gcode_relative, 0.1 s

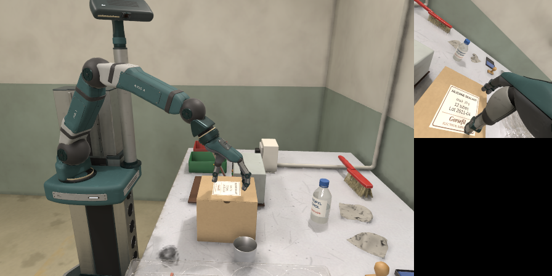R 251 594 187, -1 -1 -100, 33 94 -2, 81, tips 15 1 126, 21 96 127, 4 99 126. Camera 1028 596 582, -95 -8 -32, -9 100 0

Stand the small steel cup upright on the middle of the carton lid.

G91 G1 X7.7 Y3.7 Z4.0 A-0.1 B0.0 C-0.7 S93.7
